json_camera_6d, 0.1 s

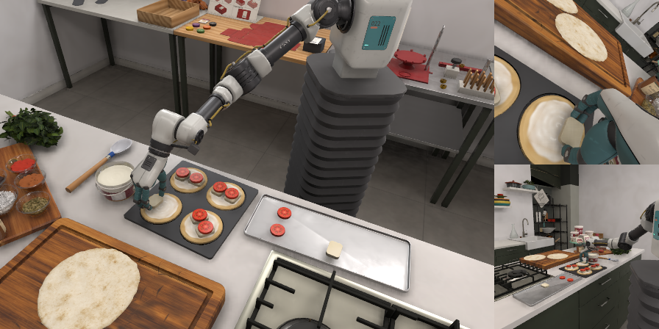R -268 100 989, -6 76 64, -52 52 -67, 42, tips 15 18 124, 24 75 125, 7 75 125, -10 41 61, -22 40 55. Base. Camera 758, 6 -76 -64
{"arm": {"position": [-0.268, 0.100, 0.989], "rotation": [0.850, 0.377, -0.369, -0.524, 0.525, -0.671], "gripper": 0.042, "thumb": [0.015, 0.018, 0.124], "index": [0.024, 0.075, 0.125], "middle": [0.007, 0.075, 0.125], "ring": [-0.010, 0.041, 0.061], "little": [-0.022, 0.040, 0.055]}, "base": [0.000, 0.000, 0.000]}

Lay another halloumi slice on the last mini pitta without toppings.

{"arm": {"position": [-0.268, 0.102, 0.990], "rotation": [0.849, 0.379, -0.368, -0.524, 0.523, -0.672], "gripper": 0.027, "thumb": [0.015, 0.021, 0.123], "index": [0.024, 0.075, 0.125], "middle": [0.007, 0.073, 0.124], "ring": [-0.010, 0.041, 0.061], "little": [-0.021, 0.040, 0.055]}, "base": [0.000, 0.000, 0.000]}
